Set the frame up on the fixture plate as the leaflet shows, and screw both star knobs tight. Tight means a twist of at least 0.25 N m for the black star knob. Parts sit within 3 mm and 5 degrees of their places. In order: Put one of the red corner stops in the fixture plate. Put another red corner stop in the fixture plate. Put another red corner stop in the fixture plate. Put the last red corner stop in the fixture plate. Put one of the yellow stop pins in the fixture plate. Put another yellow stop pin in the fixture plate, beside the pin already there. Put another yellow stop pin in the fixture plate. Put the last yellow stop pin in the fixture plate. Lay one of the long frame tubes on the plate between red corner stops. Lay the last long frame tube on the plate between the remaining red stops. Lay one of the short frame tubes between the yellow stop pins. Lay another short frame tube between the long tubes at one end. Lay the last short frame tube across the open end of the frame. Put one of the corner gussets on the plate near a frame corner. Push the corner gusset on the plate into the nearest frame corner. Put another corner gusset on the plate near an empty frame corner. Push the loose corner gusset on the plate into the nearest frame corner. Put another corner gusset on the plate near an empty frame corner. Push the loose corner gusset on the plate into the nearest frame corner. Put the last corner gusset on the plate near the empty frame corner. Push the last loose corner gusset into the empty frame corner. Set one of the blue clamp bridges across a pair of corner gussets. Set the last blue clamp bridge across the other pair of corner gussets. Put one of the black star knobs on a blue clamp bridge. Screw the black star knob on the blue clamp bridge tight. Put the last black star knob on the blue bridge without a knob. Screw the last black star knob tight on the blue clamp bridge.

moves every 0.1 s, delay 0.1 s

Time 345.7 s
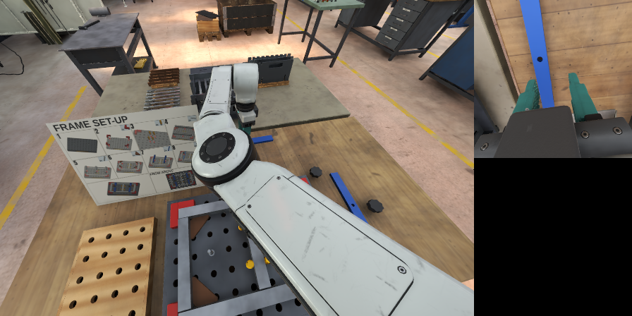C555 R510621368500600499525499403045e506553288 E488555

R501510506501502500500
hold
hold
hold
R500512500
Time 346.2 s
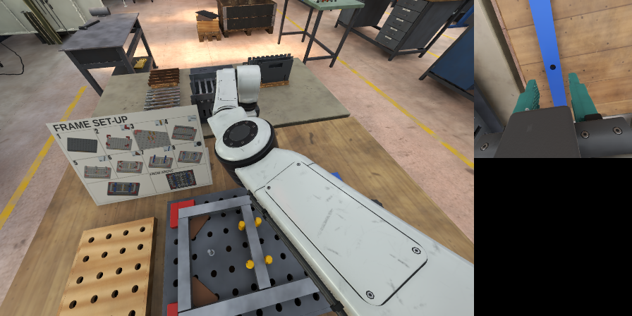C555 R511625371500600500522500402045e508553289 E488555

R500523500
R501531500
R500531500
R500528499
R500521500501501500474
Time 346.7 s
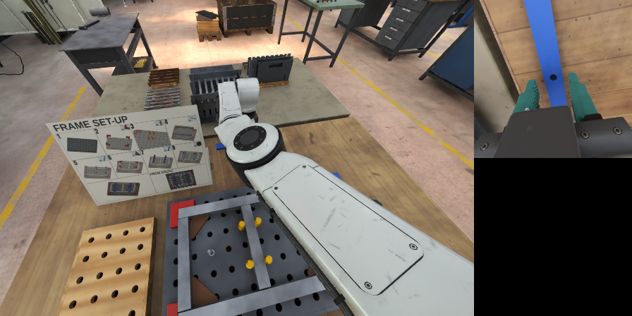C555 R511638371500600500522499402045e515559291 E488555

R500511500
R500504500
hold
hold
hold
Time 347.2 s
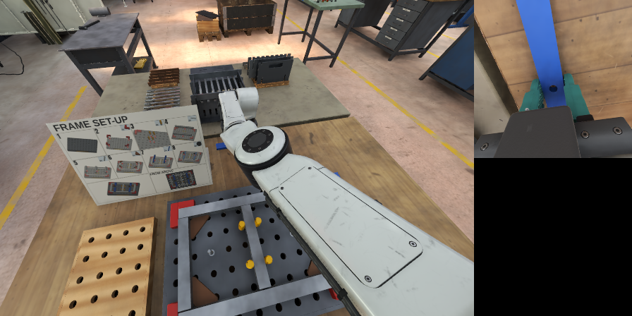C555 R511642371500600500521500402030e516560292 E488555

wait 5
R500498500
hold
hold
R500485499500498500500
R501472495500496500500
R504468485500493500500e464494480
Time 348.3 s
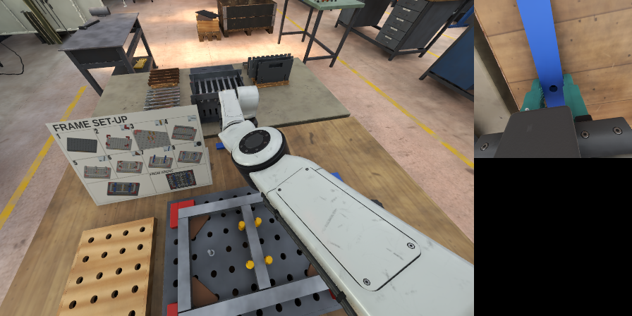C555 R511637370500600500524500403030e512559289 E488555

R508471473500491500500e459498473
R511476460500489500500e457504465
R512480451500486499500e459508459
R510484443499482499500e463511455
R506484440499479499500e467511454
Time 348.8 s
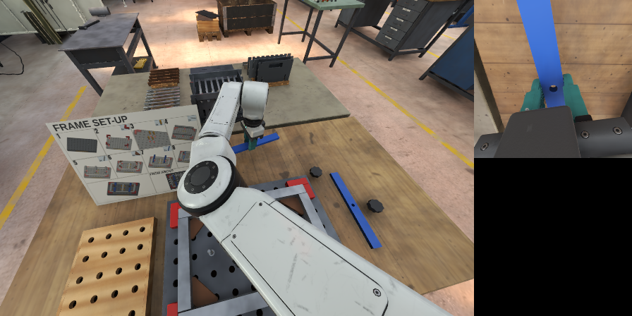C555 R516627349499600501547501411030e491562270 E488555

R502483439499478499500e471511452
R497484438499477499500e475511450
R492484439499476500500e478510448
R487484440500475500500e481509446
R483483442500475499500e484507444
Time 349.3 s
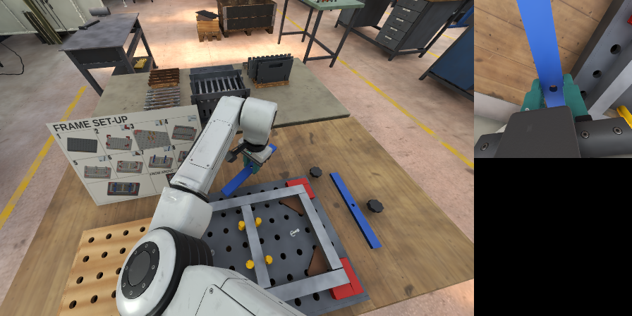C555 R514620317499600501580501439030e478568242 E488555

R478483444499475499500e481493444
R474484445499475500500e483487443
R472484446499475500500e483479440
R471483446499476500500e489481439
R470483446499477500500e496486437
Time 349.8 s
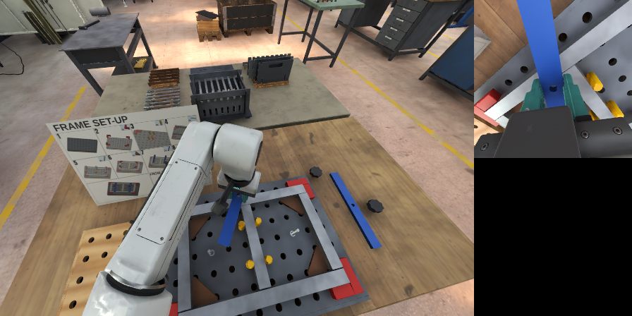C555 R501612288499600500598501481030e471562212 E488555

R470483447500478500500e504492436
R470484447500480500500e506483437
R473491452500483500500e508479443
R478503459499487499500e511486452
R485514472499490499500e512499467
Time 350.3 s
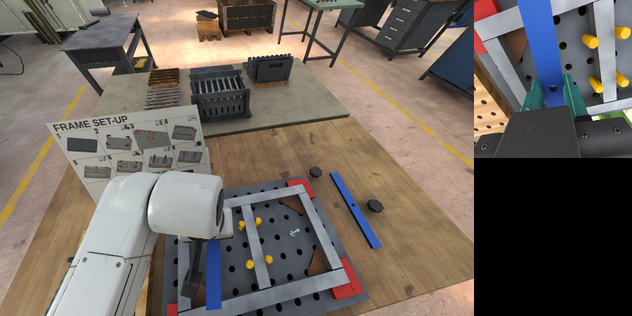C555 R487609262500600500599500514030e475555181 E488555

R491520485500493500500
R497516494500496500500
R500507499500498500500
R500499500
hold
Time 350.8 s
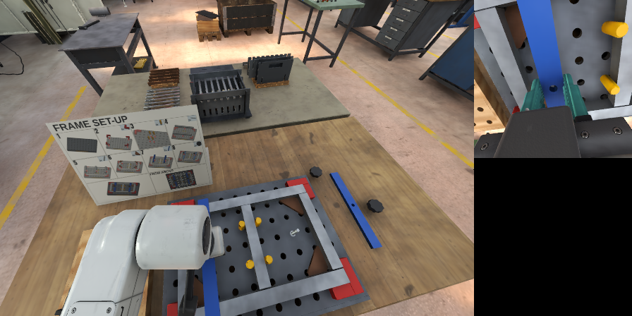C555 R485616258500600500598500521030e478559176 E488555

hold
R501503500
R501510501
R501512500
R501511500
R500512500
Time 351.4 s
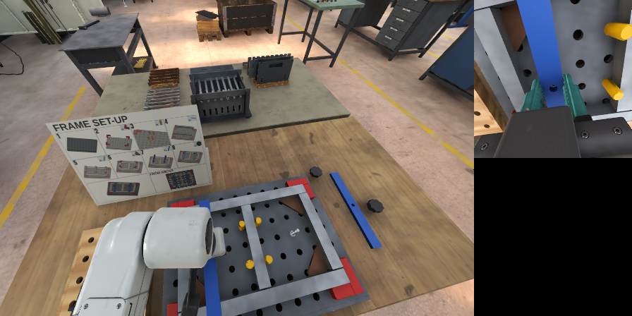C555 R485621259500600500598500521030e480561176 E488555

R500512500
R500506500
hold
R501499500
hold
R500497500
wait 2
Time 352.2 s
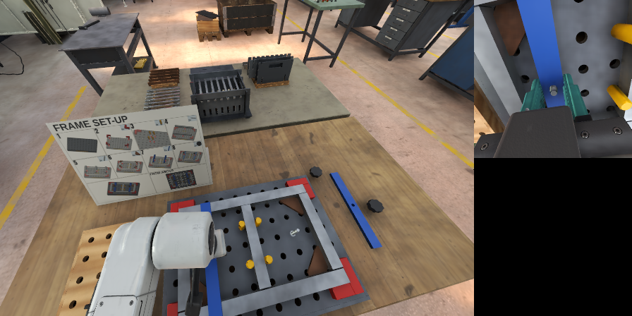C555 R485625259500600500598500521030e480563176 E488555

hold
R500500500500500500515
R500500500500500500506
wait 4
R500499500500500500508
R501487500
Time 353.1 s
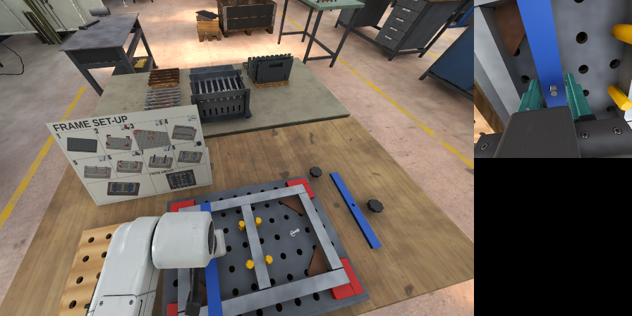C555 R485625259500600500598500521036e480563176 E488555

R501472500
R500465499
R500468499
R501479500
hold
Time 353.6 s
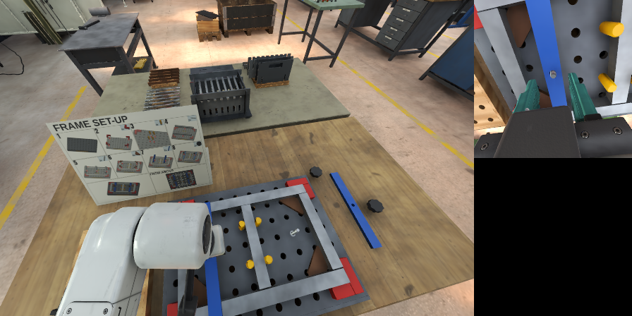C555 R485611259500600500598500521044e477557176 E488555

hold
R500500500
hold
hold
B497500500
B487500500
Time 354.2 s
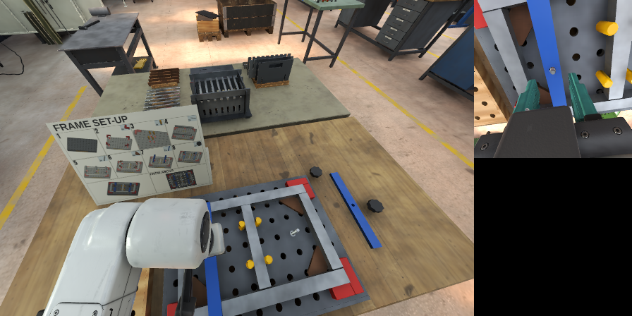C555 R485610259500600500598500521044e477557176 E488555

B472500500
B459500500
R500499499 B453499500
B453499500
B458500500
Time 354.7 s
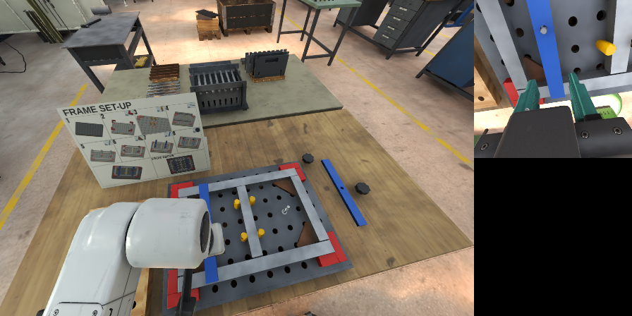C555 R485610259500600500598500521044e477557177 E488555

B469500500
B485500500
hold
hold
hold
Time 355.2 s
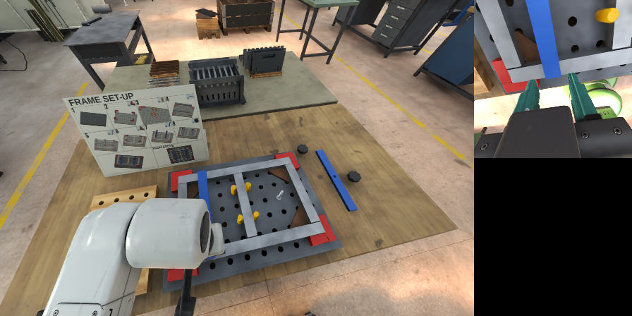C555 R485610259500600500598500521044e477557176 E488555

hold
hold
hold
R516501516
R532503532
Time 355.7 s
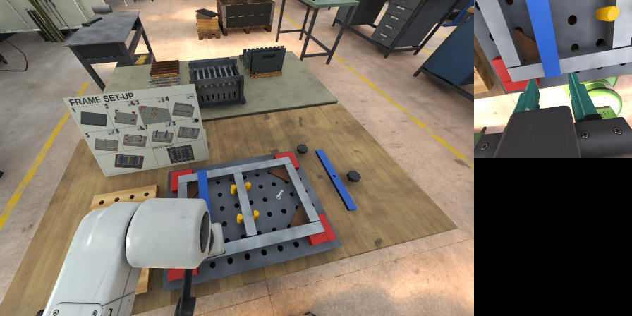C555 R487610261500600500598500521044e476558179 E488555

R543505541
R547505542500501500500
R549505542e491507565
R550505541e492496568
R551504538e499499568
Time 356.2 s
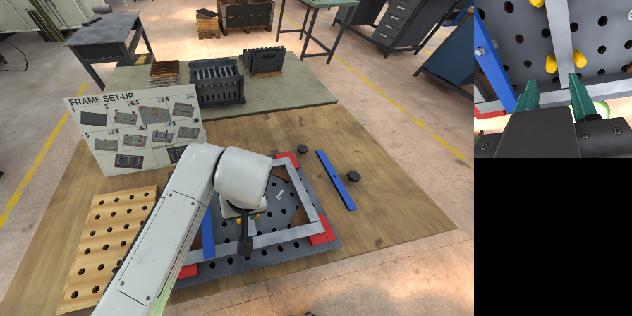C555 R511613283500600500598500520044e471562212 E488555

R553505537e509508567
R554505536501501499500e517513565
R554505534e522512563
R555505532500501500500e526511562
R556504531500501500500e531509560
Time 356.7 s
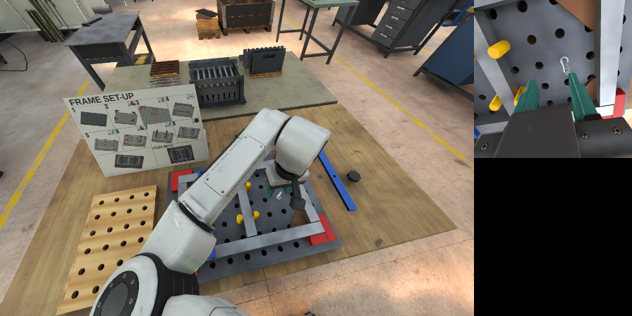C555 R539616302500600500598500519044e479567247 E488555

R557505529e535508556
R558505527501501500500e538506552
R559505525e542505548
R560504524e545503545
R560505522e547502541
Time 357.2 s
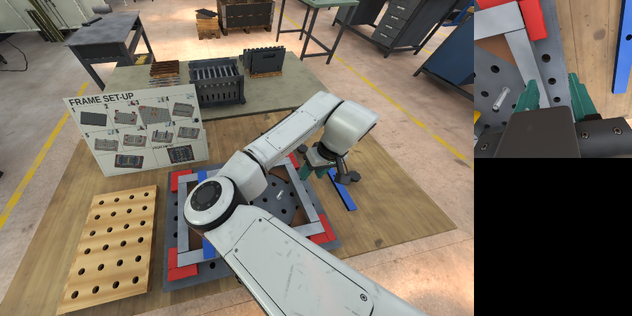C555 R570619317499600499598501518044e500570275 E488555

R560505521501501499500e548500537
R558504518
R552505515
R536510511
R520514506
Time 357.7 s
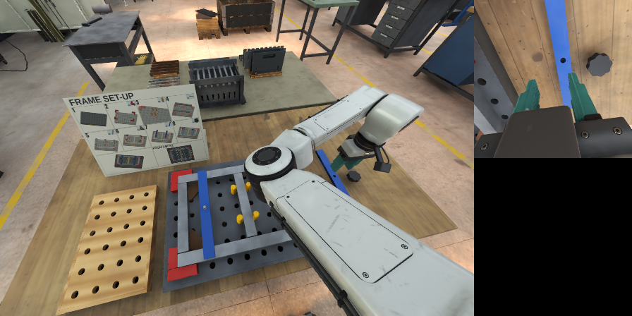C555 R598622325500600500598500517044e524570290 E488555

R507510503
hold
hold
hold
hold
hold
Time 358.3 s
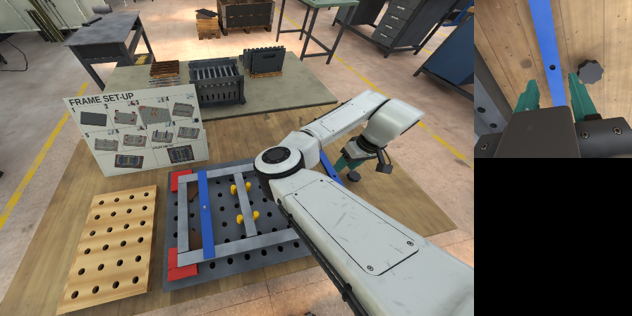C555 R600625326500600500598500517044e525572290 E488555

R500500499
hold
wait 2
R500510500
R500522500
R500530499e503510495
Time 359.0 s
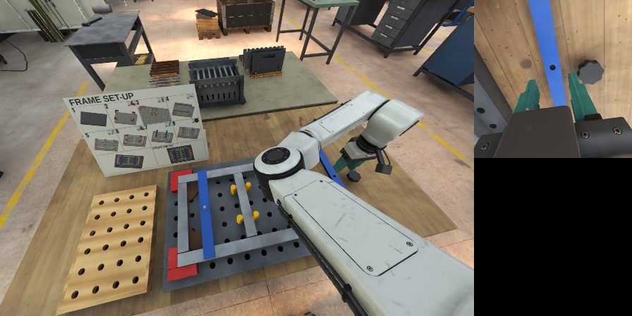C555 R600628326500600500599500517044e526574289 E488555

R500531500
R500527500500501500500
R500521500500501500474
R500512500500500500500
hold
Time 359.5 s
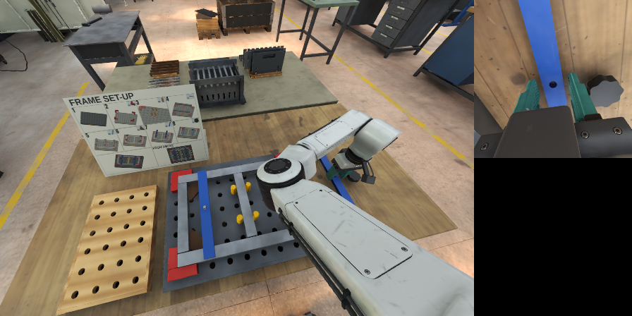C555 R600642326500600500599500517044e527578287 E488555

hold
hold
hold
hold
hold
R498485499
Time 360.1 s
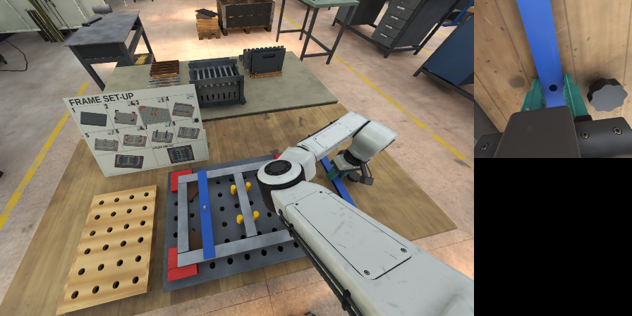C555 R600642326500600500599500517030e527578287 E488555

R493470497
R478463492500499500500e476486498
R463466485e462488489
R450471480e453492478
R443475477499499500500e449494470
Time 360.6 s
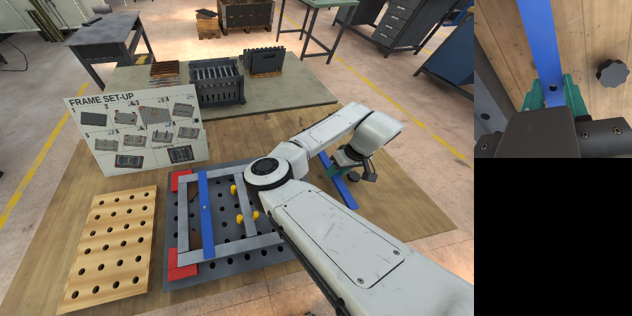C555 R586627320500600500598500518030e513574282 E488555

R440478476499498500500e449492465
R440478476e451491462
R439478476500499501500e453487459
R440478477500498500500e452472460
R445479478e457470460
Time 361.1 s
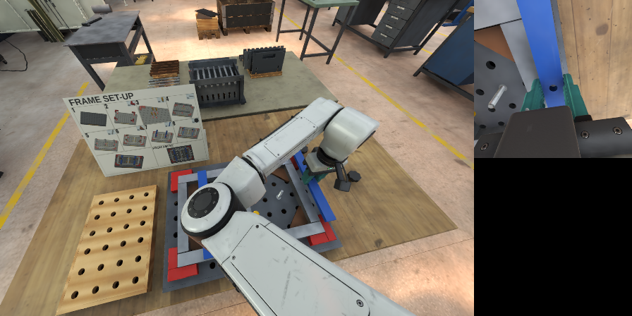C555 R558618309500600500598500520030e487567261 E488555

R452483481499499500500e468479462
R467494486e481492470
R481504492e490498481
R492505497
hold
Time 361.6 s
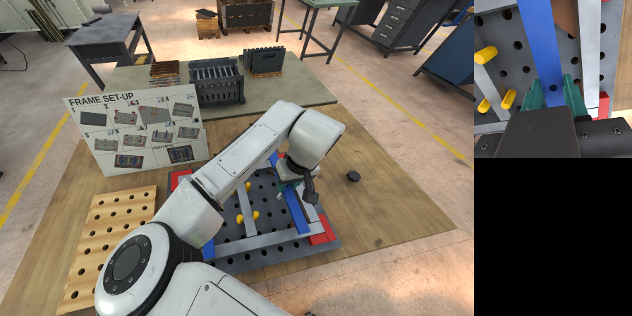C555 R540615301500600500598500521030e477562247 E488555

hold
hold
R500504499
R499510499501499500500
R499512499
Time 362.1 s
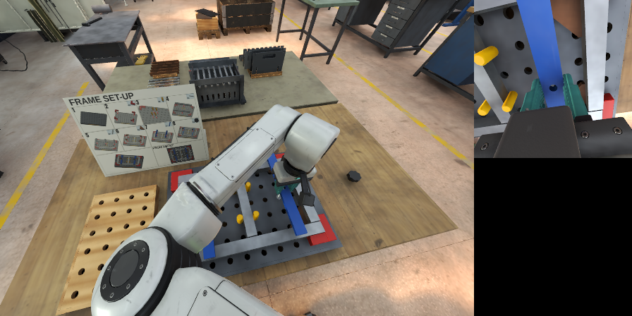C555 R539618301500600500598500521030e477563246 E488555

R500511499
R500512500500500501500
R500512500
R500507500
hold
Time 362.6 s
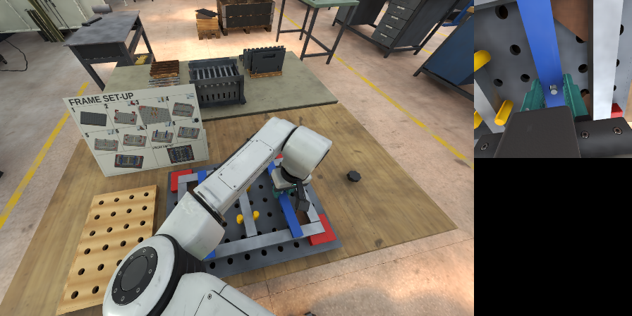C555 R539625301500600500598500522030e478567245 E488555

hold
R500497500
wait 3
R500500500500500500515
R500500500500500500506
hold
hold
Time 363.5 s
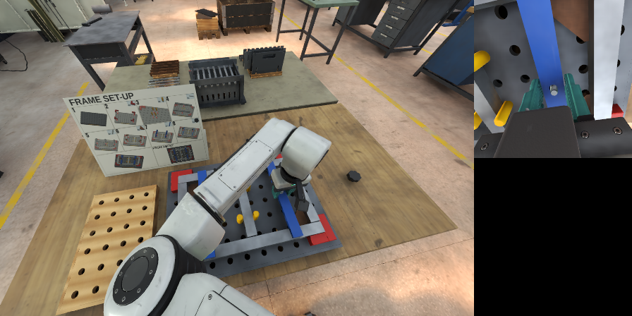C555 R539625301500600500598500522042e478567245 E488555

R501494499500500500517
R501481499500499500500
R505470501500498500500
R516467504500497500500
R530475508500495500500e512491534
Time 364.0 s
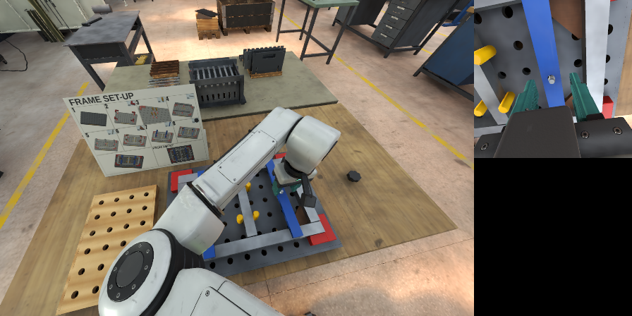C555 R542614302500600500597500524057e479563249 E488555

R544490512500492500500e520487547
R555503515500490500500e531494552
R560509517500489500500e541506550
R561510517500488500500e546513545
R561510517500487499500e549512541
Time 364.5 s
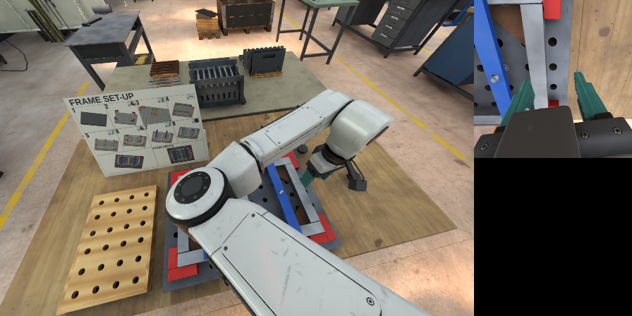C555 R570614310499600500591501542059e496563275 E488555

R561510518500487499500
R561511518500488500500
R561511517501489500500
R560510517501490500500e555504524
R556509516501491499500e551500520
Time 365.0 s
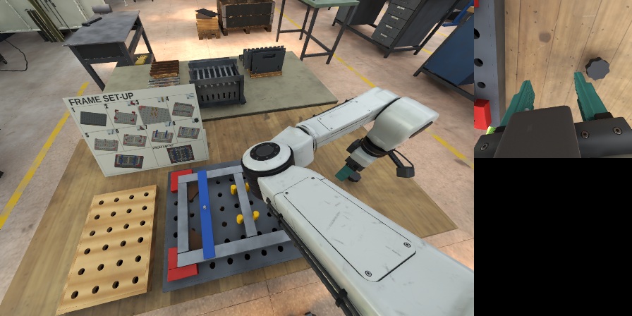C555 R602620320499600499580501560059e525568292 E488555

R547508514501493499500e544499515
R534506510501496499500
R517503506
hold
hold
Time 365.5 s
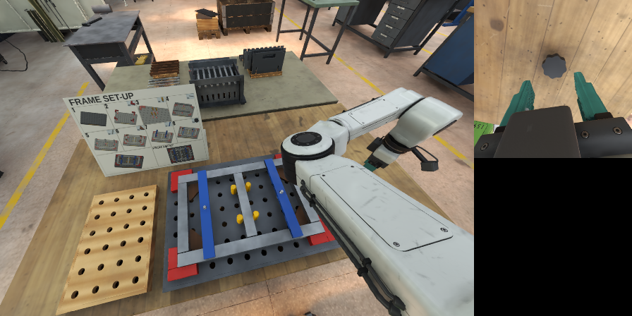C555 R617623324500600500576500565059e539567297 E488555

R500499500500500500500
hold
hold
hold
R500511501
R500523501
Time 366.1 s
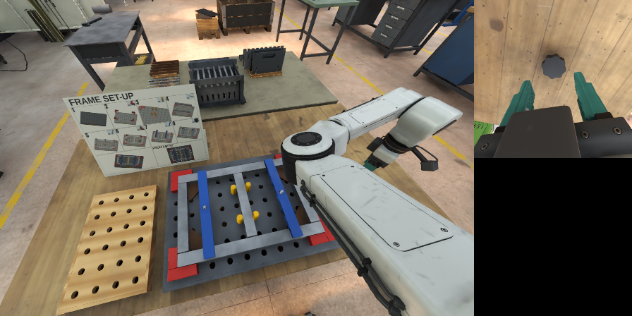C555 R617623324500600500576500565059e539568296 E488555

R500530501
R500531501
R500528500e501509495
R500522500501500500472
R500512500
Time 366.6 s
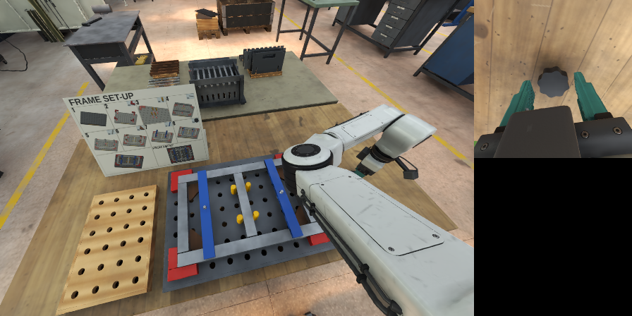C555 R617639325500600500576500566059e541574294 E488555

hold
hold
hold
hold
hold
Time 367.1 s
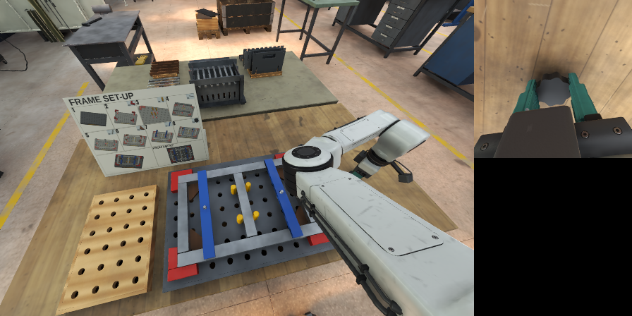C555 R617640325500600500576500565043e541574293 E488555

hold
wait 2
R498486499500498500500
R494473498500496500500
R481470495500491500500
R466475490500487500500e466497492
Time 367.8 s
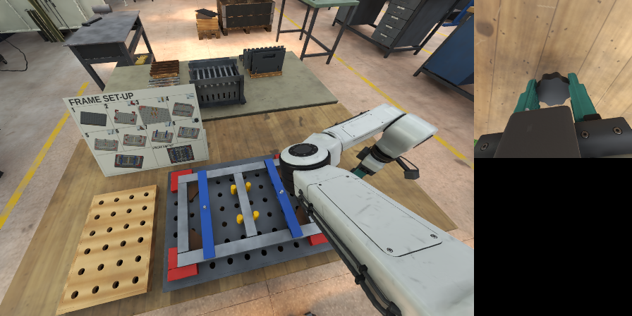C555 R613632324500600501571500570043e536573293 E488555

R453479487500482500500e455501484
R445483484499477500500e450504477
R442486483499474500500e450507471
R441486483499473500500e449499471
R441486482499472501500e450492470
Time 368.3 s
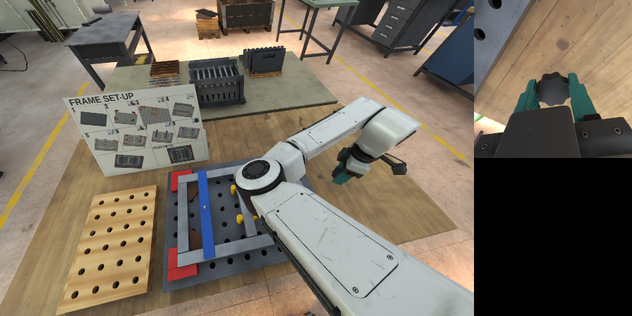C555 R586622315501600501537499593043e511574281 E488555

R441486482499471501500e453494465
R441487482499472500500e453488463
R441487483499474500500e454485461
R442486483499476500500e460488457
R445487483499479500500e467493455
